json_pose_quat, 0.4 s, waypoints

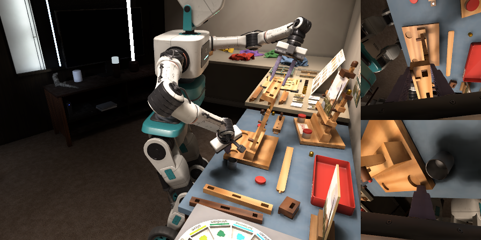R 291 -184 29, 2 65 -76, -72 -52 -46, 0. L 479 14 309, -28 -33 -90, 95 -20 -22, 47. Base. Camera 353 -1219 669, -24 87 -43, 97 26 -1
{"right": {"position": [0.291, -0.184, 0.029], "rotation": [0.321, -0.863, 0.371, 0.125], "gripper": 0.000}, "left": {"position": [0.479, 0.014, 0.309], "rotation": [0.035, 0.745, 0.630, -0.217], "gripper": 0.047}, "base": [0.000, 0.000, 0.000]}

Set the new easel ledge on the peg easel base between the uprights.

{"right": {"position": [0.291, -0.184, 0.020], "rotation": [0.316, -0.864, 0.371, 0.124]}, "left": {"position": [0.487, 0.008, 0.296], "rotation": [0.032, 0.745, 0.631, -0.213], "gripper": 0.036}}
